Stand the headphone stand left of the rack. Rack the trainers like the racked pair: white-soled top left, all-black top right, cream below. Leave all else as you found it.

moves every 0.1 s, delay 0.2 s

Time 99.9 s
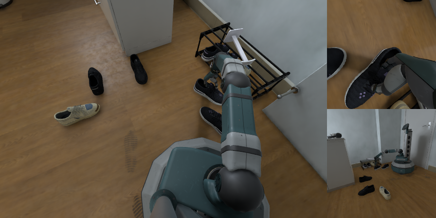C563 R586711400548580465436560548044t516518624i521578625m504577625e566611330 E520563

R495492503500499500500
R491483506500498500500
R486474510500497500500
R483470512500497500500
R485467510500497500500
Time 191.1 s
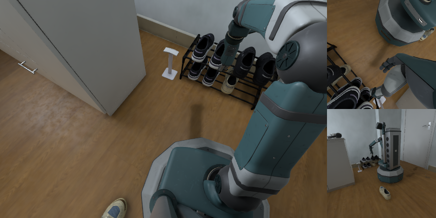C563 R573627380520578559474562426062t515508624i521585625m504586626e554538287 E520563

R501501500
hold
hold
hold
R504508500504510500500
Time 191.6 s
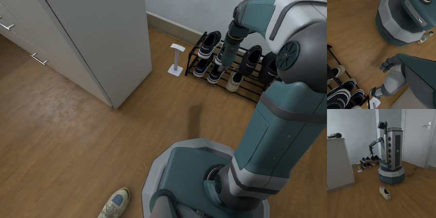C563 R573627380520578559474562426062t515508624i521585625m504586626e555538289 E520563

R508516500509520500500
R512523500514528501500
R514525500516533502500
R515528500517536504500
R515529501517536506500
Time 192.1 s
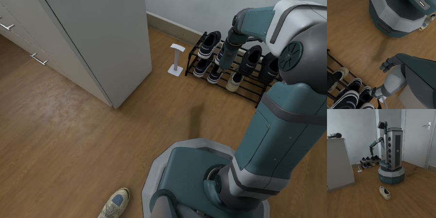C563 R577634380537570561455571446062t515508624i521585625m504586626e556537287 E520563

R515528502518535508500
R515527502519535509500
R516527502519534511500
R516527502519533513500
R516527502520533514500
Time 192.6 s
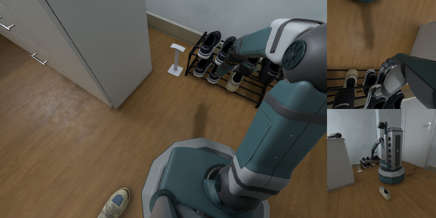C563 R587648380565559548429570509062t515508624i521585625m504586626e559539290 E520563

R516526502521532515500
R517526502521530516500
R518526501522529517500
R518526501522528518500
R518526501523527520500
